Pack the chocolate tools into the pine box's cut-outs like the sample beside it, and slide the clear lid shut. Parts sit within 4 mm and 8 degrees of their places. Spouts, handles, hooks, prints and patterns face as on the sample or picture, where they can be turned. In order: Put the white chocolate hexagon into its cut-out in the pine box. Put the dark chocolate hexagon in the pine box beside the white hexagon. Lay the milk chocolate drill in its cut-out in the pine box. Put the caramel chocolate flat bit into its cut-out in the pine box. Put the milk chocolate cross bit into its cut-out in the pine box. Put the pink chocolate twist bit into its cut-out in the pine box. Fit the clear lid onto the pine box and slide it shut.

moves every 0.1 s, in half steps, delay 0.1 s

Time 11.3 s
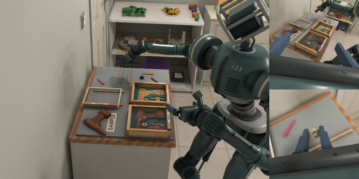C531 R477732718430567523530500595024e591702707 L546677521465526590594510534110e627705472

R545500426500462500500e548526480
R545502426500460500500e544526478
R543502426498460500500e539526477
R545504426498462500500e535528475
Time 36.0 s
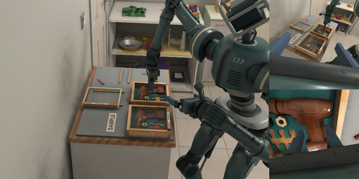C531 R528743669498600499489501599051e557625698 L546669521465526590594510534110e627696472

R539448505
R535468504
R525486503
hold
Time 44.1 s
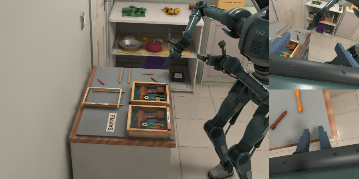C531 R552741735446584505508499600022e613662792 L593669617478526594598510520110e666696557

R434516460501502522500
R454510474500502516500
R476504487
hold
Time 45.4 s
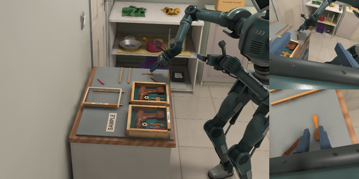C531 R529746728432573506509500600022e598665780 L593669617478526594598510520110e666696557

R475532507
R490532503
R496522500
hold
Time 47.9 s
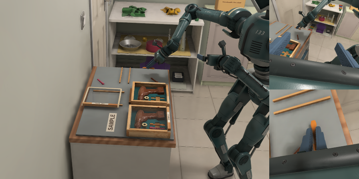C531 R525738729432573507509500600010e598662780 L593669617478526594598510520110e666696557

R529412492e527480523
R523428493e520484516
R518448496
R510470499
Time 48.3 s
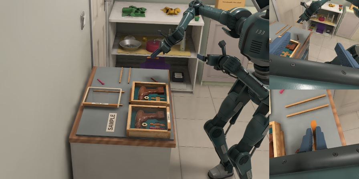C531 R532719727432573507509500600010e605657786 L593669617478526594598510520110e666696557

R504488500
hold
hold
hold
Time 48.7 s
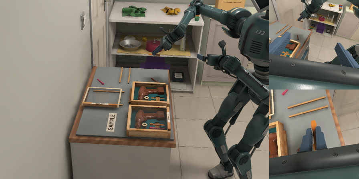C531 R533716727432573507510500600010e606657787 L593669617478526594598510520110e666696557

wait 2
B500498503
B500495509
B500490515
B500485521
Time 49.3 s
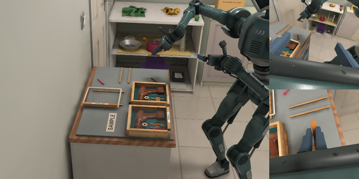C531 R531716726432573506508500600010e604657786 L594669617477526594597510522110e667696557

B500481528
B500478534
B499475538
B499472542
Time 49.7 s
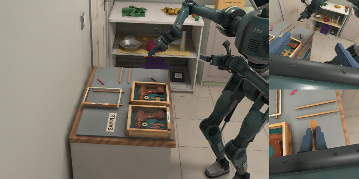C531 R524716719432573499498500600010e589657787 L597669617467526591594510531110e676696566

B500469547
B500466551
B500464554
B500463556
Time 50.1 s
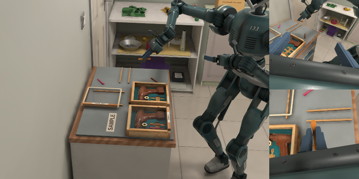C531 R515716709433573490485500599010e574657785 L601669618456526586590510543110e685696575

B501462557
B501461558
B500461559
B500462558
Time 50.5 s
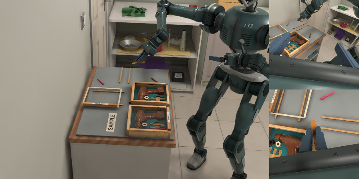C531 R504716692436573477466500594010e545657777 L606669619440526576580510560110e698696595

R500498500 B500462557
B500463555
B500465553
B500468550
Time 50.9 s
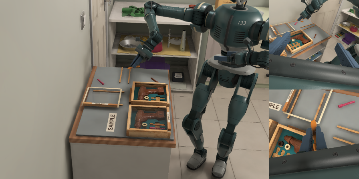C531 R498716677440573467451500587010e524657767 L611669621428526565569510572110e705696613

B500470546
B500473541
B500476536
B500479531
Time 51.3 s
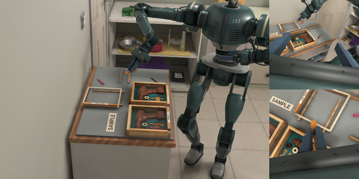C531 R495716665445573461442500581010e513657759 L613669623422526556560510579110e708696624

B499483525
B499487519
B500492513
B500496507
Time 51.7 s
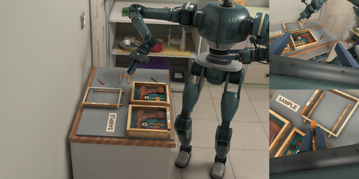C531 R494716659447573457436500577010e504657753 L615669625418526551555510583110e710696633

hold
hold
hold
hold
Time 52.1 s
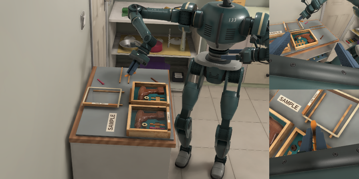C531 R495716658448573456436500576010e503657751 L615669624418526550554510584110e710696634

R500502500 L500502500
R500510500e500510500 L500510500e500510500
R500526500e500528500 L500526500e500528500
R500544500e500542500 L500544500e500542500
R500552500e500546498 L500552500e502548502
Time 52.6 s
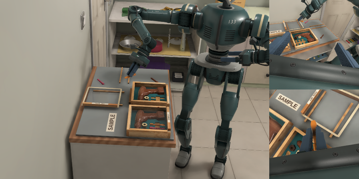C531 R495720658448573456436500576010e503660751 L615673625418526550554510584110e710699634

R500554500e500546498 L500554500e502548504
R500544498e500544500 L500546500e500544502
R500538500e500540500 L500538500e500540500
R500530500e500538502 L500528500e498536496
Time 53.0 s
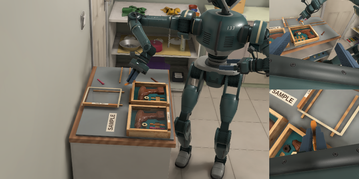C531 R494730657448573456436500576010e503669751 L615683625417526550554510584110e710709635

R500516500e500526502 L500516500e497522494
hold
hold
hold
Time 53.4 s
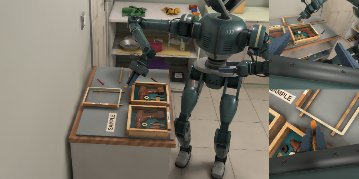C531 R494733657448573456436500576010e503675751 L615686625418526550554510584110e710714634

hold
R504500500500494500500
R510500499500486500500 L500500500
R518498498500476500500
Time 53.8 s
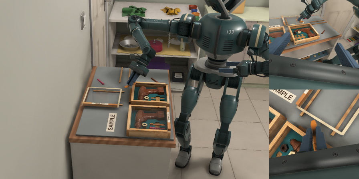C531 R495733657449573455433500575010e503675752 L615686624418526550554510584110e710714634

R522498497500468500500
R524498497500464500500
R526498497498462500500
R526500495498462500500
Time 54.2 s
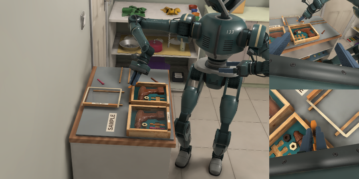C531 R500733657463573443416500554010e504676759 L615686624418526550554510584110e710714634

R526500495500462500500
R526500495500460500500
R526500497500460500500
R526500497500462500500
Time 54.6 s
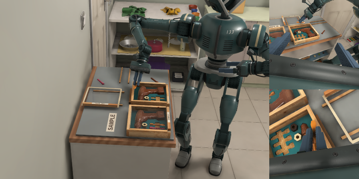C531 R506733656481573435404500528010e505677764 L615686625418526550554510584110e710714634

R526500495500462500500
R526502495500460500500
R526502497500460500500
R526502497498462500500
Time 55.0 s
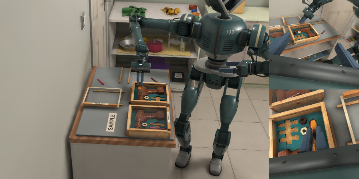C531 R511733655498573432400500503010e506678765 L615686625418526550554510584110e710714634

R528502495498462500500
R528504495500460502500
R526504495500460502500
R526504497500460500500
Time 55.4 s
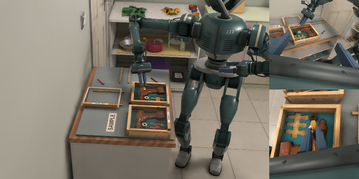C531 R516734654517573434403500475010e505677764 L615686625418526550554510584110e710714634

R528504497500460500500e497492474
R528504497500460500500e496492470
R528504497500460500500e494494467
R526506497500462500500e495496462
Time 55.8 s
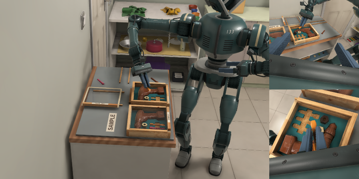C531 R522735653535573442414500448010e504676759 L615686625417526550554510584110e710713634

R526506495500462500500
R526506495500460500500
R528506497500460500500
R528506497500462500500
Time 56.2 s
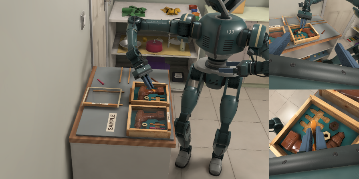C531 R528736652552573456435500424010e503676748 L615686624418526550554510584110e710714634

R526506497500462500500
R526508495500462500500
R526508495498460502500
R526510497498460502500
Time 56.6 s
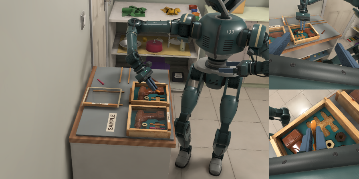C531 R534738651562573473460500408010e503676738 L615686625418526550554510584110e710714634

R526508497500462500500
R526508497502464500500
R524508495500466500500e508500449
R520508498500474500500e507500459
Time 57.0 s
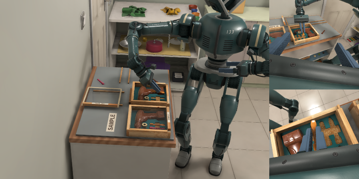C531 R539739650568573490486500401010e504677727 L615686625418526550554510584110e710713634

R512506499500482500500e507500473
R506502499500490500500
hold
hold
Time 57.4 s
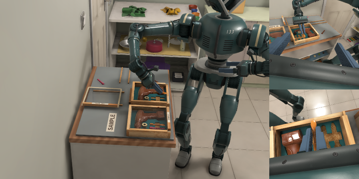C531 R541740650568573497495500400010e505677723 L615686625418526550554510584110e710713634

hold
R493516505
R487532508
R489542507
R495540505
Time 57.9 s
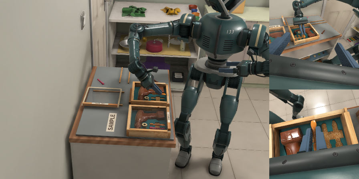C531 R539744651568573496495500400010e505680723 L615686625418526550554510584110e710714634

R498532500
R500522500
R500510500
hold
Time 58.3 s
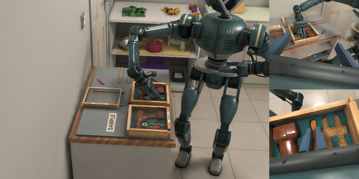C531 R539750651568573496495500400010e506682723 L615686625418526550554510584110e710713634

hold
R500500500
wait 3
R500500500500500500505
hold
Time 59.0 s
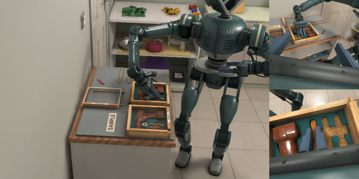C531 R539750651568573496495500400010e506682723 L615686625418526550554510584110e710714634

hold
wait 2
R500490502
R499476506500502500500
R497458523500510500500
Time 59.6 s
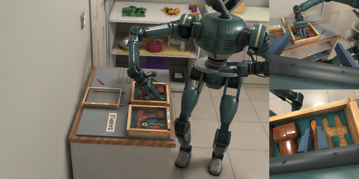C531 R539749651568573496495500400015e505681724 L615686624418526550554510584110e710714634

R493448543500520498500
R490454566500528498500
R488470580500534496500
R489484586500538496500
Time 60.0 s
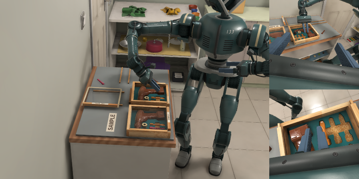C531 R538740660568573487482500402015e503678738 L615686624418526550554510584110e710714634

R489494586500538496500
R489500586500536496500
R489504586500536496500
R489508588498538496500
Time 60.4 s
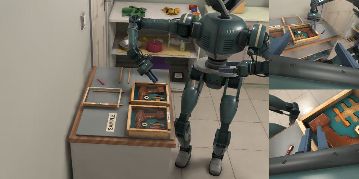C531 R535738680562570466452500412015e509679774 L615686624418526550554510584110e710714634

R489512588498538498500e572510622
R487514586500538498500
R486516584500538496500
R488518584498536496500
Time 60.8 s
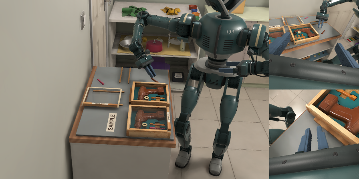C531 R533740697553569450432499427015e521680794 L615686625418526550554510584110e710713634

R490516580498534498500
R492514564498526498500
R494512545500518498500e557500537
R495508525500510500500
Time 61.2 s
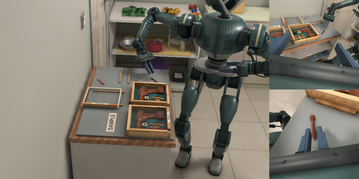C531 R531743713540567438416500446015e540679810 L615686625418526550554510584110e710713634

R497502508500504500500
hold
hold
R507504489500500500503
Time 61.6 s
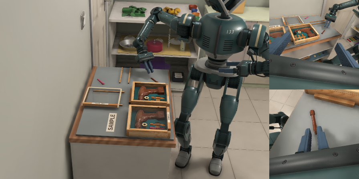C531 R531744716537567436414500450015e544679812 L615686624418526550554510584110e710714634

R513510478
R522516465
R525520459
R522524463
